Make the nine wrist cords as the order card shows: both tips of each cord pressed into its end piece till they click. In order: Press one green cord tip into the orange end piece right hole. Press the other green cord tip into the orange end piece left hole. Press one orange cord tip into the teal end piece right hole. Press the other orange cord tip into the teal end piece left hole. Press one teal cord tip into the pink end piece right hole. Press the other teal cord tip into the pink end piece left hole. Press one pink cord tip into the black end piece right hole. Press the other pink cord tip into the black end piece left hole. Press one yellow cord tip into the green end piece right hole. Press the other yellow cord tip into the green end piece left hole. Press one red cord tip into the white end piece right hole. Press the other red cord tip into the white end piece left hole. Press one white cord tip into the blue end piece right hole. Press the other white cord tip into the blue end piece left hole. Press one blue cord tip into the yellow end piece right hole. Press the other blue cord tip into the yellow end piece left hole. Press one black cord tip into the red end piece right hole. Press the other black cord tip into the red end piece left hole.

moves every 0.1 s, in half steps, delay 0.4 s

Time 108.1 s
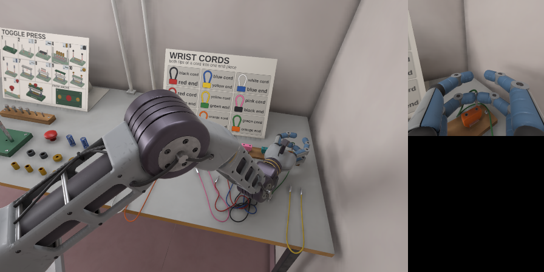C542 R586632393568500573573500432018t519489641i518523646m482509631r482492630e491560317

hold
hold
R500506498498500500500
hold
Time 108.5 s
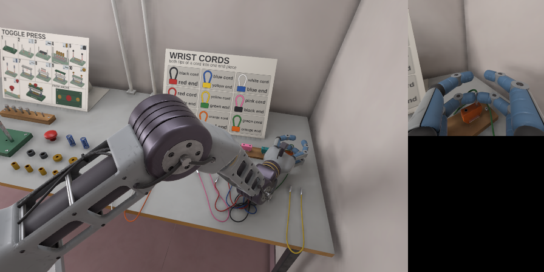C542 R586635394568499573573500432018t519489641i518523646m482509631r482492631e492562318

hold
R500512498
R500520498
R500524498
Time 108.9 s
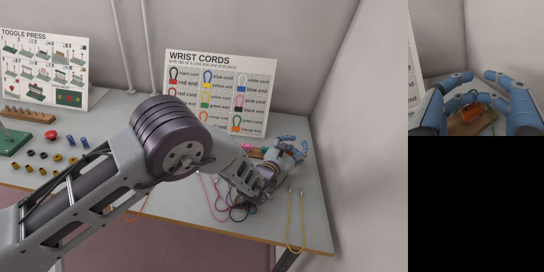C542 R586635394568499573573500432018t519489641i518523646m482509631r482492631e492562318

R500526498
R500526498
hold
hold
